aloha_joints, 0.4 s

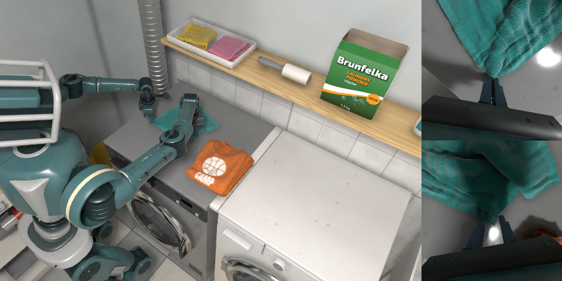R joints 82 2 -100 35 -86 78 -18, 614 -78 885, 0 0 -100, 78 -63 0, 32. L joints 79 21 -93 60 -96 80 -7, 576 146 873, -1 1 -100, -74 -67 0, 4. Torso joints 424. Base. Camera -147 -763 1998, 53 40 -75, 61 -79 1
[1.375, 0.363, -1.620, 1.053, -1.671, 1.388, -0.128, 0.04, 1.436, 0.039, -1.741, 0.612, -1.503, 1.360, -0.312, 0.29, 0.424, 0.000, 0.000, 0.000]

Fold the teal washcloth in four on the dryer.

[1.375, 0.363, -1.619, 1.052, -1.671, 1.388, -0.128, 0.03, 1.412, -0.012, -1.740, 0.513, -1.503, 1.350, -0.348, 0.29, 0.424, 0.000, 0.000, 0.000]
